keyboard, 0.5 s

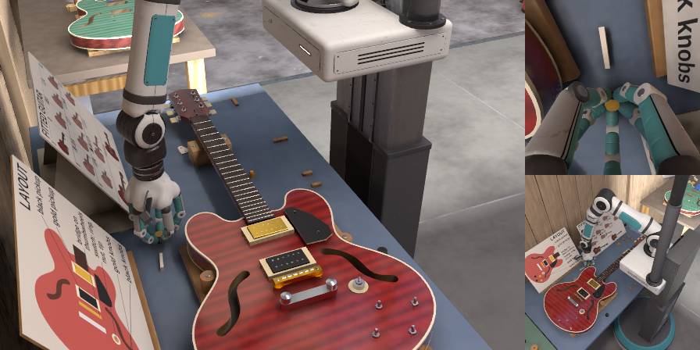R -235 779 941, 0 100 0, -63 0 78, 15, tips 0 -16 146, 15 -5 146, 9 12 146, -9 12 146, -15 -5 145. Base. Camera 802, -2 56 83, 100 3 0

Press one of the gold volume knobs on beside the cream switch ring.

> d46 r77 s29 e1 x15
